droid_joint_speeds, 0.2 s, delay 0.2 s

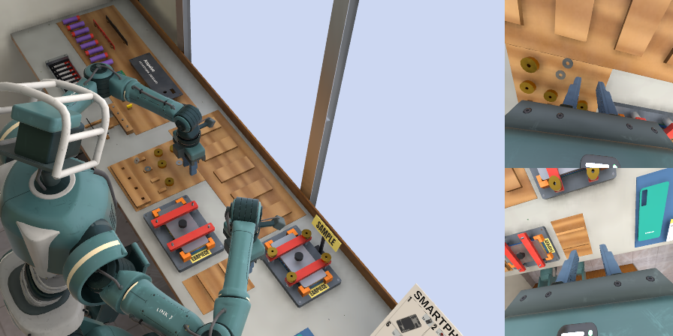R joints 119 73 -100 122 -73 100 -129, 352 -305 171, 0 0 -100, -1 -100 0, 40. L joints 80 36 -84 102 82 -92 66, 451 130 26, 0 0 -100, 0 -100 0, 29. Torso joints 368. Base. Camera -154 -991 1545, 39 51 -77, 84 -55 5

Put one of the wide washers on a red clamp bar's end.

[0.00, 0.00, 0.00, 0.00, 0.00, 0.00, 0.00, 0.63, 0.05, 0.02, -0.04, -0.01, 0.04, 0.02, -0.03, 0.73, 0.000, 0.000, 0.000, 0.00]
